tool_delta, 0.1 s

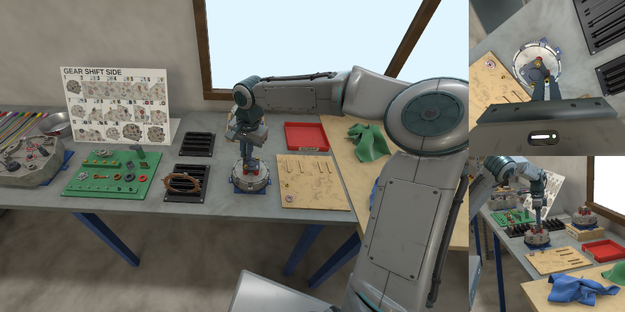R 39 497 481, 0 100 0, -88 0 47, 9. Base. Head 21 46. Camera 617, 0 72 69, 100 0 0

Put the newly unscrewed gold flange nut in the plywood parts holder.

R500500499500500499491 B500500500 E499500
